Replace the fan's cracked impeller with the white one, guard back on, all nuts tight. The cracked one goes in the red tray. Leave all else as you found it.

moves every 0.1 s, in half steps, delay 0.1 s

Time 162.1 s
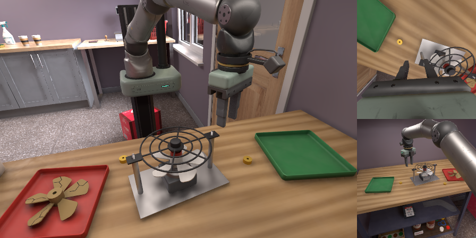C530 R530562356500600500432500426040e484492433

R567564522500472500500
R552572515500476500500
R538576512499480498500
R522572505499486498500
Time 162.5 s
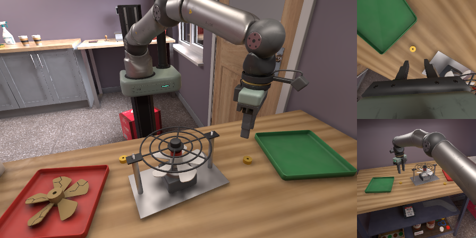C530 R546577361500600500450500413040e493504432

R511558503500492500500
R506542501500496500500
R501528502
R500514500
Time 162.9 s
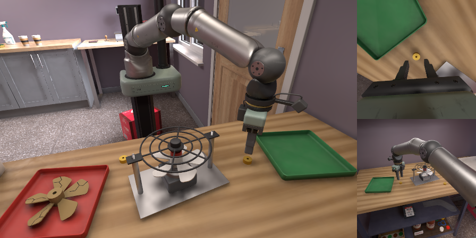C530 R548588362500600500456500410040e495508432

R499504498
hold
hold
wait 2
R500514500
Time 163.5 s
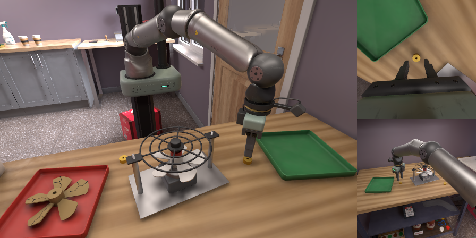C530 R548590362500600500456500410040e495509431

R500530500
R500540500
R500540500
R500530500
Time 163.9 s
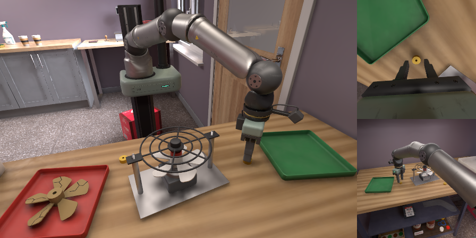C530 R548596362500600500456500410040e495512431

R500516500
R500508500
hold
R500500500
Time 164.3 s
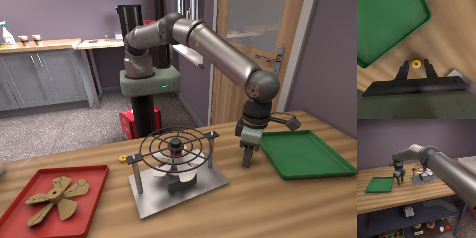C530 R548600362500600500456500410040e496514430

R500498500500500500460
hold
hold
hold
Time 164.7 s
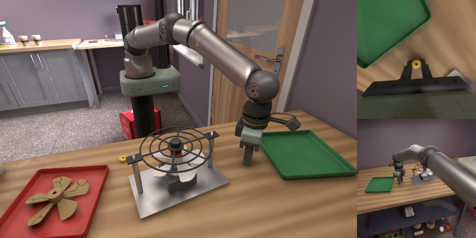C530 R548600362500600500456500410023e496514430

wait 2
R500482500500494500500
R500460500500484500500
R497434499500456500500
R494418499500426500500
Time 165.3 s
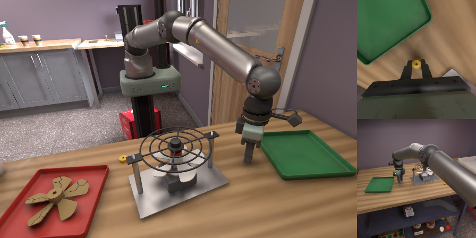C530 R548596362500600500461500408023e495512431

R489412497500408500500
R483418496500400500500
R476426496500398500500
R468432494500398500500
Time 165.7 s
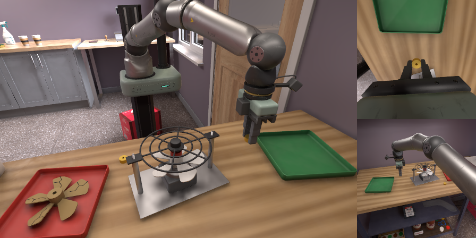C530 R546578361500600500526500403023e490503431

R456440489500396500500
R443448488500398500500
R432460485500402500500
R427470484500412500500
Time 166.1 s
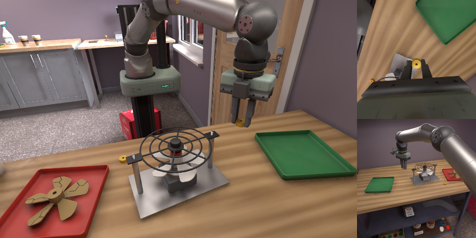C530 R536564359500600500587500450023e481494430

R434478484503436501500
R446482489501460502500
R465490493500480500500
R479494496
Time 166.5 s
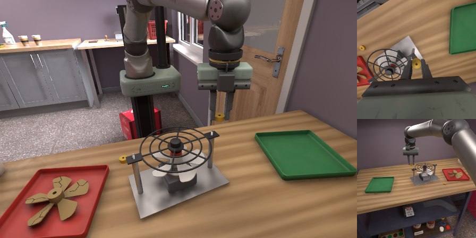C530 R522559356500600500600500498023e471489429

R491498496
R497500499500500500500
R501500502
hold
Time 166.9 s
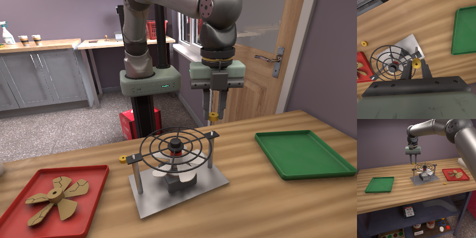C530 R519558355500600500600500501023e468487429

hold
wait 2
R500510500
R500522500
R500534500
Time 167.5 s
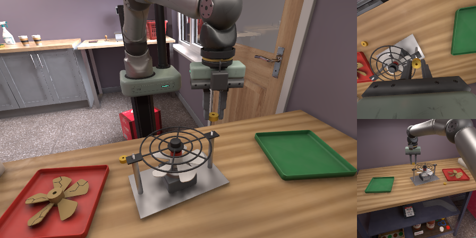C530 R519559355500600500600500501023e468488429

R502538499
R500534500
R500526500
R499518498
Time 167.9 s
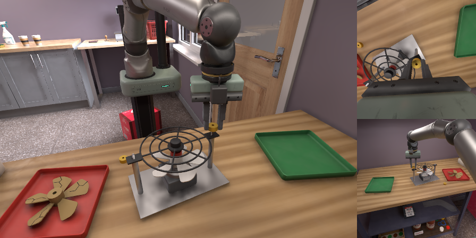C530 R519566355500600500600500501023e469490428

R500514500
R500506500
hold
hold
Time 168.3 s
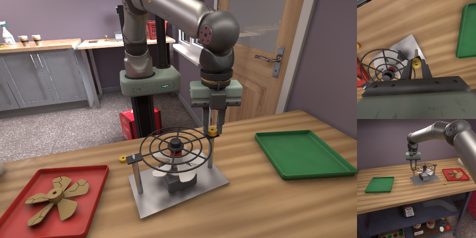C530 R519569355500600500600500501023e469491427

R500502500500548500500
R500502500500598500500
R500502500500616500500
R500502500500618500500
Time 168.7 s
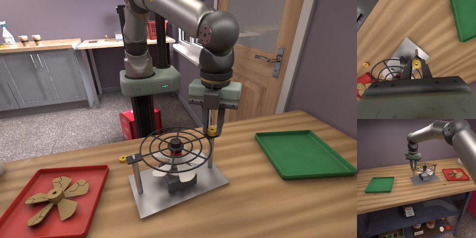C530 R519569355500600500589500455023e470490428

R502502499500616500500
R502502499500616500500
R502502499500618500500
R502502499500618500500
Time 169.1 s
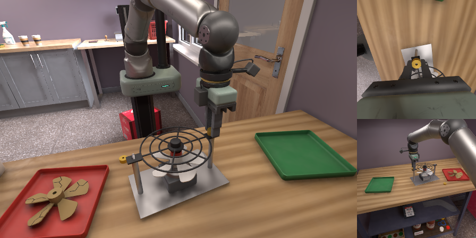C530 R519569355500600500509500400023e475488431

R502502499500616500500
R502502499500616500500
R502502499500618500500
R502502499500618500500
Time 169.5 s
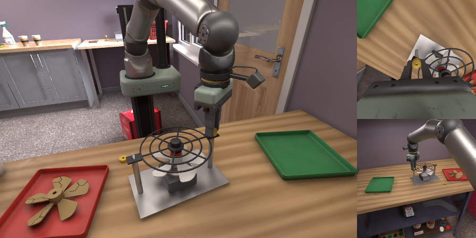C530 R519569355500600500436500423023e479487433

R502502499500616500500
R502502499500618500500
R502502499500618500500
R502502499500616500500
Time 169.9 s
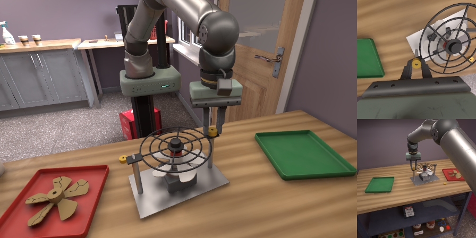C530 R519569355500600500400500502023e483487435

R502502499500616500500
R502502499500616500500
R500502500500618500500
R500502500500618500500
